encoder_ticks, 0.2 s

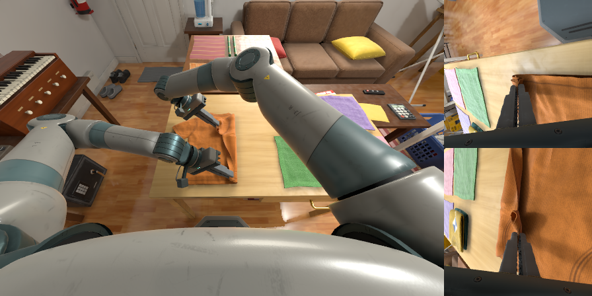R joints 90 -18 -119 57 94 -107 72, 602 32 803, 0 -68 -73, 0 73 -68, 4. L joints 66 38 -96 141 51 -51 107, 348 -26 795, 0 -67 -74, 0 74 -67, 4. Torso joints 625. Base. Head 0 57. Camera 125 2 1336, 54 0 -84, 0 -100 0
3072,1841,689,2692,3117,836,2867,4,2796,2486,959,3654,2623,1469,3262,4,625,0,0,2048,2049,2700

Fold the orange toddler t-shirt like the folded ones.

3048,1812,669,2642,3103,824,2852,6,2775,2506,957,3647,2608,1508,3239,0,625,0,0,2048,2049,2699
